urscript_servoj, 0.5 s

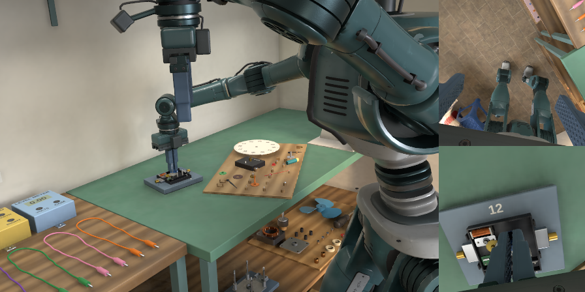R joints 55 58 -62 54 77 -77 45, 489 -536 47, 0 1 -100, -79 -61 0, 4. L joints 126 38 -98 105 -59 97 -114, 392 140 410, 0 0 -100, 0 -100 0, 110. Torso joints 448. Base. Camera 352 837 571, -1 -95 -32, -100 3 -5
servoj([0.9538, 1.0070, -1.0842, 0.9347, 1.3514, -1.3472, 0.7836]) # right
rq_move(245) # right
servoj([2.2038, 0.6684, -1.7144, 1.8311, -1.0285, 1.6902, -1.9820]) # left
rq_move(0) # left
set_torso([0.448])
set_base([0.000, 0.000, 0.0000])

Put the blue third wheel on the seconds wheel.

servoj([0.9521, 1.0047, -1.0842, 0.9312, 1.3511, -1.3451, 0.7822]) # right
rq_move(222) # right
set_base([0.000, 0.000, -0.0001])
